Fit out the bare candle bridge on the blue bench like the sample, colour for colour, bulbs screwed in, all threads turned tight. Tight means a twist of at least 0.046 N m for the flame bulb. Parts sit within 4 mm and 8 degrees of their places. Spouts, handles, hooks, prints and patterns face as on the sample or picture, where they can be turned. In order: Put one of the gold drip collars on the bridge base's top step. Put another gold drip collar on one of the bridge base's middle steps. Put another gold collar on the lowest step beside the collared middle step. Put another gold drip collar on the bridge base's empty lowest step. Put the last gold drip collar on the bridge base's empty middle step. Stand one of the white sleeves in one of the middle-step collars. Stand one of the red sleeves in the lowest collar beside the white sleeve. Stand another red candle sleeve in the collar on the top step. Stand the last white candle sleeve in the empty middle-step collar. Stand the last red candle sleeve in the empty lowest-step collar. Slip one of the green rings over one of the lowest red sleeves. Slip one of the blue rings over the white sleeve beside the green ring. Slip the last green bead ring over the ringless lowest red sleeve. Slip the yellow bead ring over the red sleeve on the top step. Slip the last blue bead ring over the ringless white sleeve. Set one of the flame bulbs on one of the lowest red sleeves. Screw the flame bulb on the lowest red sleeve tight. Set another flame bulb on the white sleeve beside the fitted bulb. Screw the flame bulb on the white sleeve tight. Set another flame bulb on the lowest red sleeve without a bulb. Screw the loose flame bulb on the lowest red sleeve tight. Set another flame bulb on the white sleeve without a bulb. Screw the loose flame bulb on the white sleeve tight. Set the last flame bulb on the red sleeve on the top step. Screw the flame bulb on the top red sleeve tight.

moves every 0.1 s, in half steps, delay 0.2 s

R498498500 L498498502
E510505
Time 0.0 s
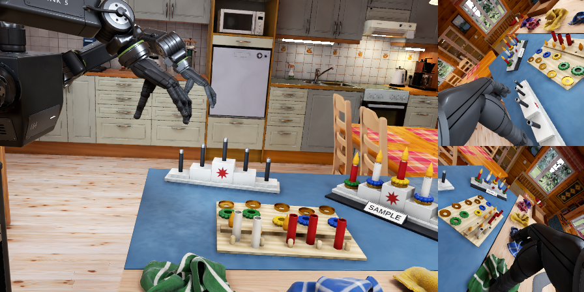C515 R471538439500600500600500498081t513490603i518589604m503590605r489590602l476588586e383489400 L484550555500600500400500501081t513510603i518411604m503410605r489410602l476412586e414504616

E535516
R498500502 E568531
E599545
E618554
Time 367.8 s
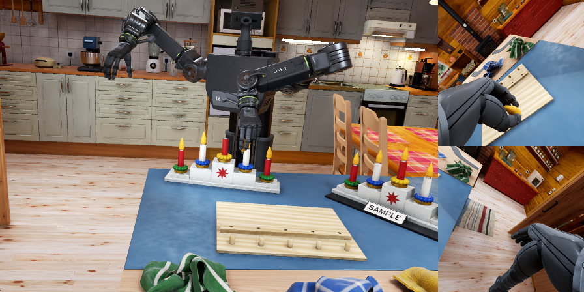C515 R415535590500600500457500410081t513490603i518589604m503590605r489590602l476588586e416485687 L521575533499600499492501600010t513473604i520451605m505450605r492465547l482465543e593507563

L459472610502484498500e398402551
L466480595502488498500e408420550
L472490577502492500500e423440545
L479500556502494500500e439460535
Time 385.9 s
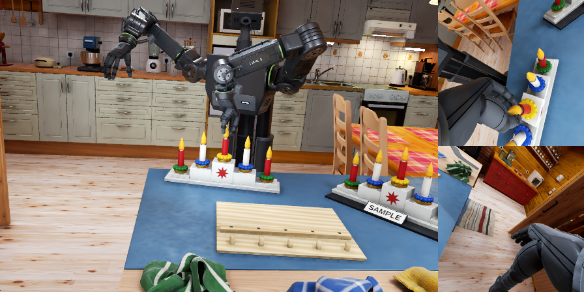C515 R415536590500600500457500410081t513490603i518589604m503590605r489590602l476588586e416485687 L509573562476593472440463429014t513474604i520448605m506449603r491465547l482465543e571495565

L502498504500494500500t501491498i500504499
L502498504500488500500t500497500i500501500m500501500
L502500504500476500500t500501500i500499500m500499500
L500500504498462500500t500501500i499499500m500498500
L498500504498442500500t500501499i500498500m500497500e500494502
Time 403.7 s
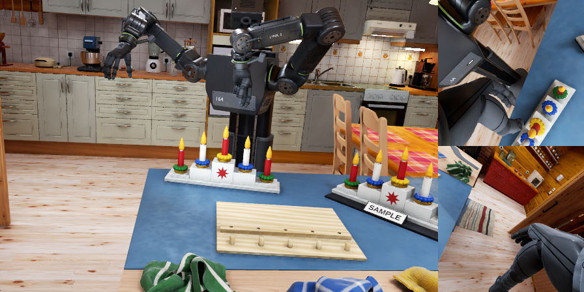C515 R415535591500600500457500410081t513490603i518589604m503590605r489590602l476588586e416485687 L522549570486593465464463414029t513482604i520440605m505440605r492466555l482467550e587482576

done
